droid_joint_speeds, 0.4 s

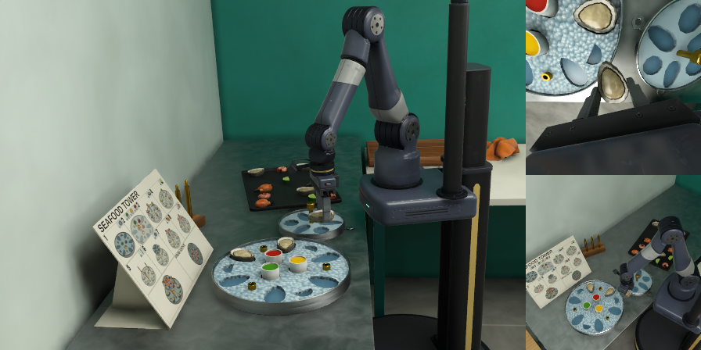R joints -35 29 113 0 38 31, 332 193 122, 0 -1 -100, 9 -100 1, 49. Torso joints 543. Base. Camera 587 1719 761, -6 -95 -32, -99 8 -7

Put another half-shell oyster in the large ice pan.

[-0.38, 0.47, -0.45, 0.00, -0.03, -0.05, 0.60, 0.000, 0.000, 0.000, 0.000]
